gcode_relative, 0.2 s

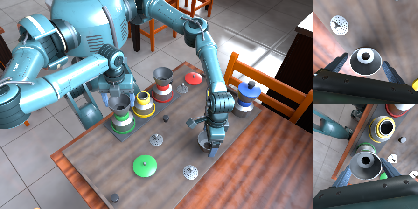R 293 -112 154, 0 0 -100, 71 71 0, 82. L 600 41 67, 0 0 -100, -71 70 0, 102. Base. Camera 785 -415 793, -46 46 -76, 71 70 0

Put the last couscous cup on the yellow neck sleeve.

T1 G91 G1 X0.0 Y0.0 Z-2.2 A0.0 B0.0 C0.0 S72.4
T2 G91 G1 X0.0 Y0.0 Z0.0 A0.0 B0.0 C0.2 S102.1
